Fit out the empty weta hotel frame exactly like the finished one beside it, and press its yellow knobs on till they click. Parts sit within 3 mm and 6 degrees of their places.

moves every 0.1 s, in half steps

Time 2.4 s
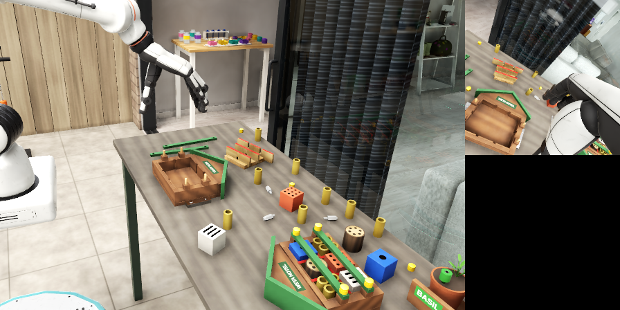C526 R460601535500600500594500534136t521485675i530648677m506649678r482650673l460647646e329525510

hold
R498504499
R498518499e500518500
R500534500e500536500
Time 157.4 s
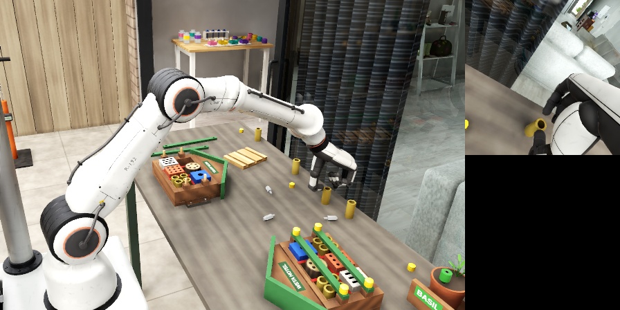C526 R584667534500600500594500535018t524539655i524596657m509561605r486557594l470555584e472569465

R498508499t500501500i501495500
Rt500501500i500495500
Rt500502500i500495500
Rt500503500i500495500
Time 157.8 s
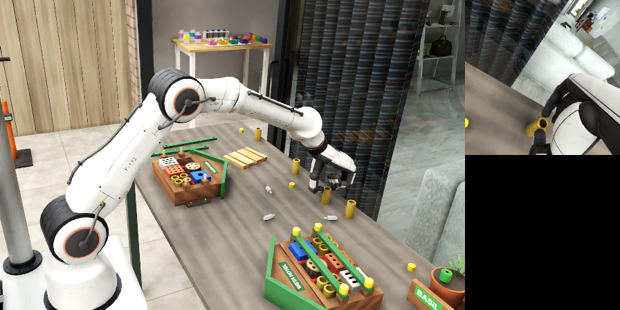C526 R584668534501600500594500535013t524541655i525590657m509561605r486557594l470555584e472569465

Rt500503500i501495500
Rt500504500i501494500
Rt500499499i500499499
Rt500503498i500497497m500500499r500500498l500500499
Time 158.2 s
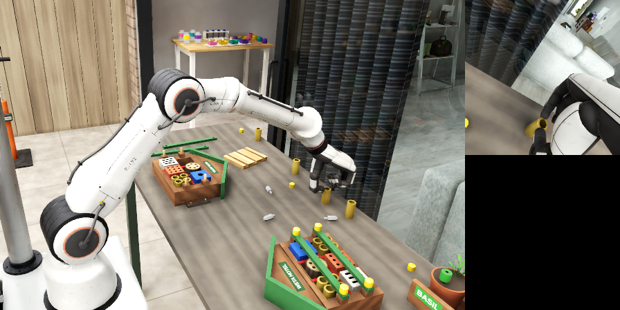C526 R584668534501600500594499535009t524543655i525585658m509561605r486557594l470555584e472569465

Rt501506497i501494496m500500495r500500496l500500496
Rt501509497i501492497r500500496l501501496
Rm500500495r500500496l501501496
Rt501508498i502492497m500500495r500500496l501501496
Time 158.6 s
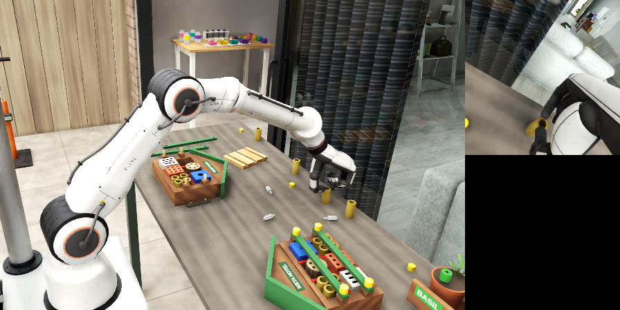C526 R584668534501600500594500535007t525545654i525584656m509561600r486557590l470556580e472569465

Rt501508498i502491497r500500496
R497498498i502491496m500500496r500501496l500501497
R486486502m500500496r499501496l500501497
R470472510500498500500
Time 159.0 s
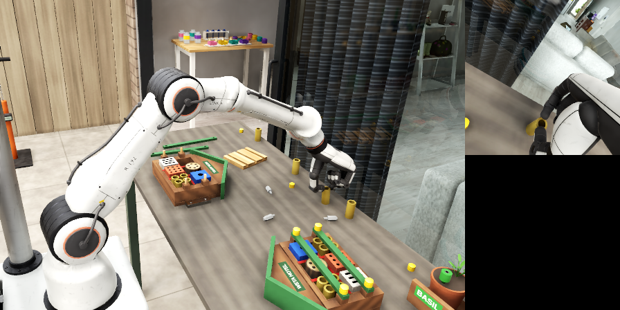C526 R583667534500600500594500534007t525545654i526584657m509562594r486558584l470558576e471568465

R450468521500492500500t501509497m500501496r499501496l500501497
R430472528499484502500
R415478532500478503500
R407478536500474503500i501492496m500502498r500502498l500501499
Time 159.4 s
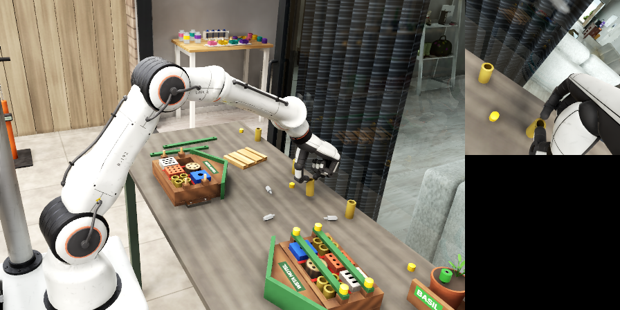C526 R568661540500600500590500544007t525545655i526584656m509563590r486558581l469559573e463562463

R404478536500472503500
R402478539499470504500
R403478538499470504500
R403478538499472504500
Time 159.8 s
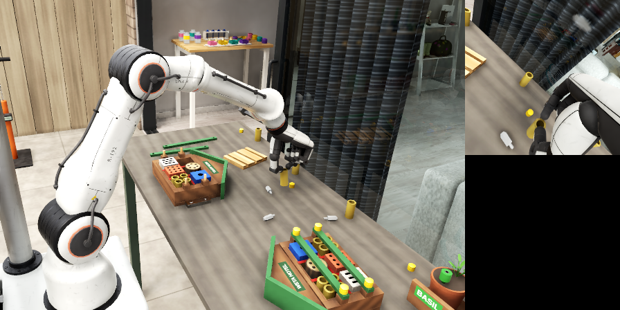C526 R548657548499600499578501562008t525545655i526583656m509564589r486560580l469560572e453556461

R403476538500472503500
R402476539502470504500
R400478538501472506500
R400478538499472504500
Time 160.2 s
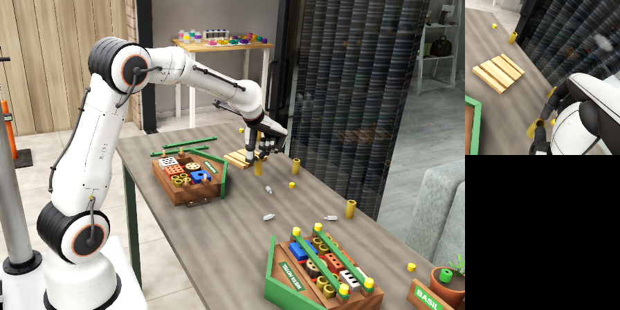C526 R526653557499600498563502577008t525545655i526583656m509564589r486560580l469560572e444552458

R403476538499472504500
R402476539501470506500
R403478538501470506500
R400478538500472503500
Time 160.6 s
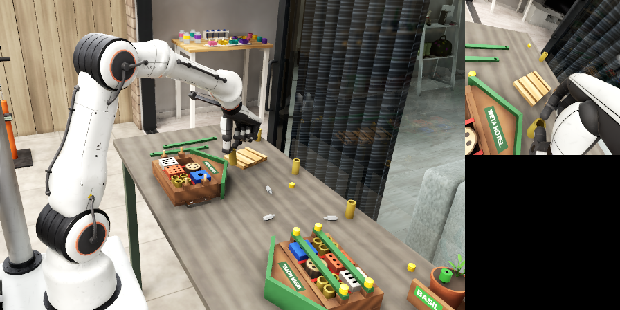C526 R505648565498600497545504589008t525545655i526583656m509564589r486560580l469560572e438550456

R403478538500472503500
R403476538501470506500
R407476536501470506500
R411482534501472506500
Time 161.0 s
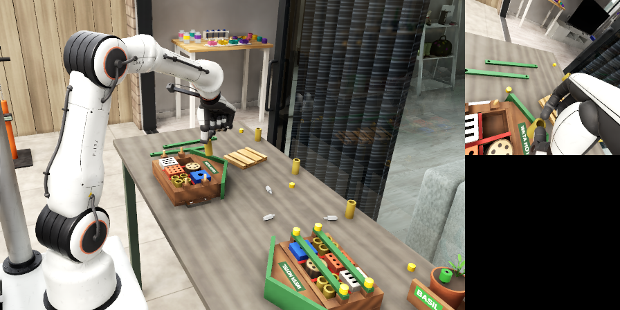C526 R484644573497600496525505597008t525545655i526583656m509564589r486560580l469560572e434549456

R416496533500480503500
R426510530500490503500
R453524517500496503500
R484530505
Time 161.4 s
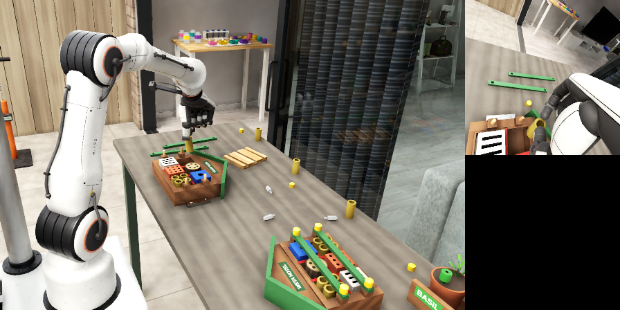C526 R469646579497600495515506599008t525545655i526583656m509564589r486560580l469560572e432549459

R498522499
hold
hold
hold
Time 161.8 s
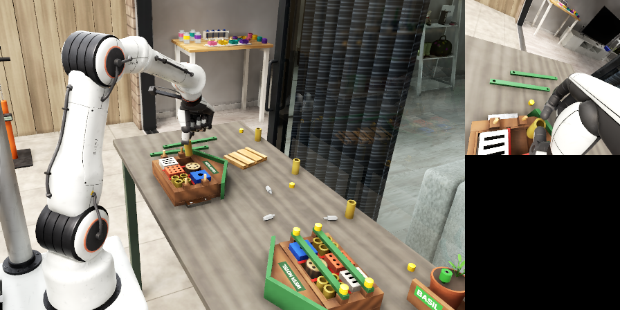C526 R469649579496600495515505599008t525545655i526583656m509564589r486560580l469560572e432550459

hold
R502498497506500509500
R505498494510500517500
R508496493510502517500
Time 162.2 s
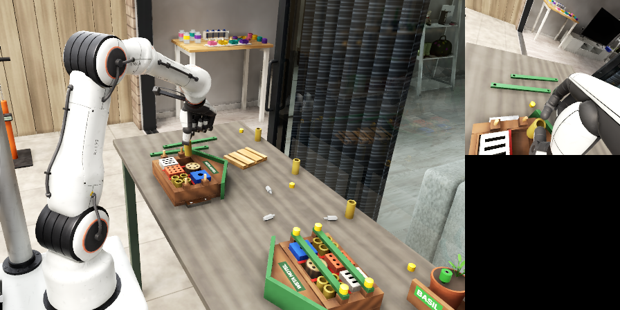C526 R469649579488599500515502599008t525545655i526583656m509564589r486560580l469560572e433550459

R506496495508502516500
R502498497506500512500
hold
hold
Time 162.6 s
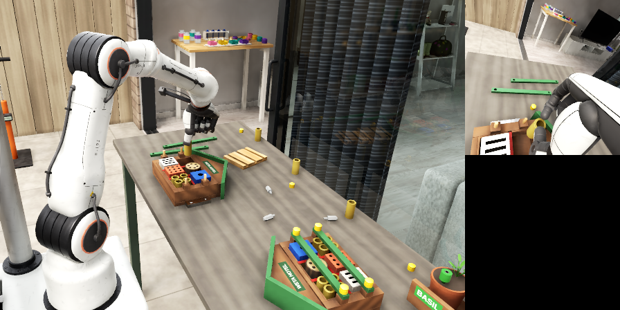C526 R470649579482598503515500599008t525545655i526583656m509564589r486560580l469560572e435550459

hold
hold
hold
R501496496
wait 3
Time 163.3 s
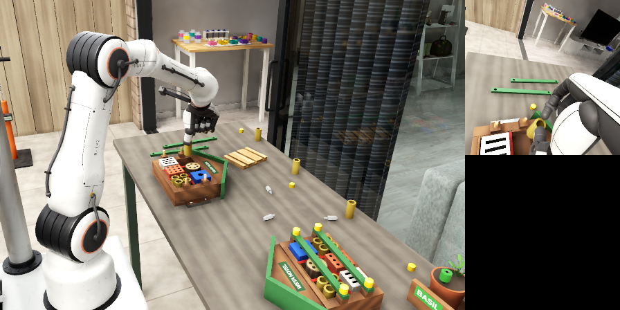C526 R470649579482598503516500599008t525545655i526583656m509564589r486560580l469560572e435550459

R500512497498502499500
R498522496
R498524496t501509495i501493497r500501500
R499520494501500498500
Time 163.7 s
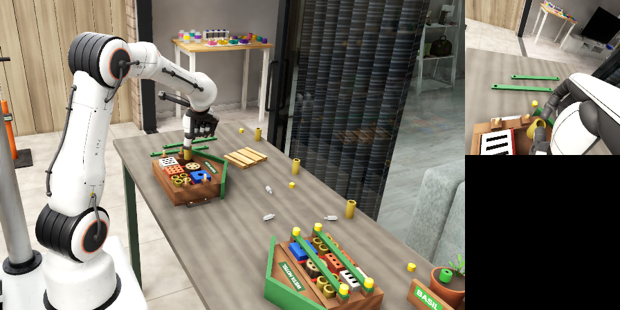C526 R470653579482598502516501599008t525545655i526584657m509564589r486560580l469560572e435550460

R500522497
R500526500
R500532500
R500536500
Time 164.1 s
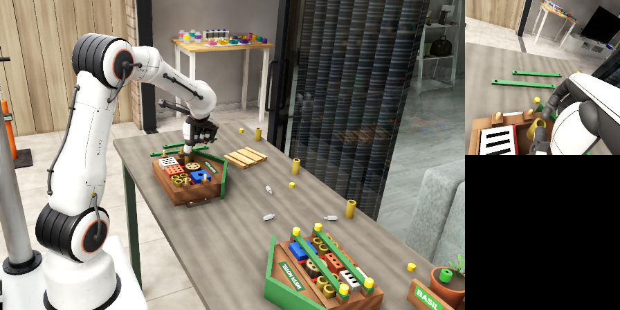C526 R470660579483598502516501599008t525545654i525584657m509564589r486561580l469560572e436551462

R500532500
R500524500
R500512500
hold
